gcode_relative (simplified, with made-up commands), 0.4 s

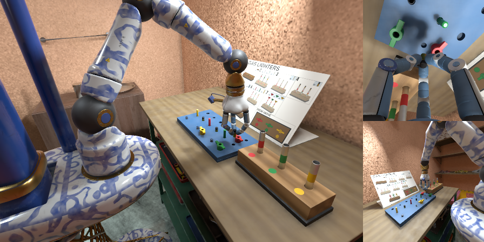R 509 -47 89, 7 1 -100, 100 3 7, 7, tips 0 -12 146, 10 5 145, -10 6 145. Base. Camera 102 -544 456, 33 83 -45, 92 -40 -6

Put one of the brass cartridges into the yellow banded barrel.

G91 G1 X-27.7 Y-66.5 Z45.0 A-0.1 B1.0 C0.1 S0.0
